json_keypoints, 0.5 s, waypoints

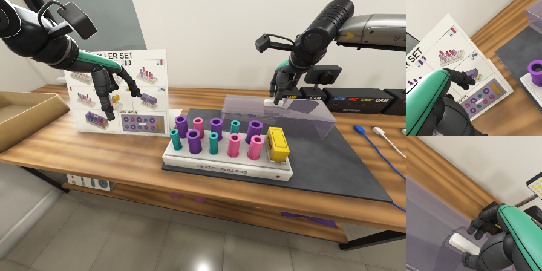R 686 -132 124, 1 0 -100, 100 -6 1, 30, tips 15 25 125, 24 70 126, 6 69 125, -10 40 66, -21 39 60. L 503 292 188, 1 1 -100, -100 1 -1, 96, tips 15 8 124, 24 -103 125, 6 -103 125, -10 -40 66, -21 -39 60. Base. Camera 230 18 358, 71 17 -69, 18 -98 -6
{"right": {"points": [685.3, -132.1, 243.8, 661.2, -130.7, 123.7, 710.8, -133.5, 124.0], "thumb": [15.2, 24.6, 124.9], "index": [24.3, 69.7, 125.9], "middle": [5.8, 68.8, 125.4], "ring": [-9.6, 40.3, 66.0], "little": [-21.4, 38.9, 59.6]}, "left": {"points": [501.6, 291.7, 307.6, 444.9, 293.1, 187.0, 560.7, 291.6, 188.2], "thumb": [15.5, 8.3, 123.9], "index": [23.7, -102.5, 125.0], "middle": [5.8, -102.6, 125.1], "ring": [-10.2, -40.2, 66.3], "little": [-21.1, -39.4, 59.6]}, "base": [0.0, 0.0, 0.000]}

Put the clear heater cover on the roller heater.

{"right": {"points": [685.5, -131.6, 228.5, 661.3, -130.2, 108.3, 711.0, -132.9, 108.6], "thumb": [15.3, 24.6, 124.9], "index": [24.3, 70.4, 125.9], "ring": [-9.7, 40.6, 65.5], "little": [-21.3, 39.0, 59.8]}, "left": {"points": [501.6, 291.8, 307.6, 445.0, 293.2, 187.0, 560.7, 291.7, 188.2], "index": [23.6, -102.5, 125.0], "middle": [5.8, -102.8, 125.1], "ring": [-10.2, -39.9, 65.5], "little": [-20.8, -39.4, 59.7]}, "base": [0.1, -0.1, 0.000]}
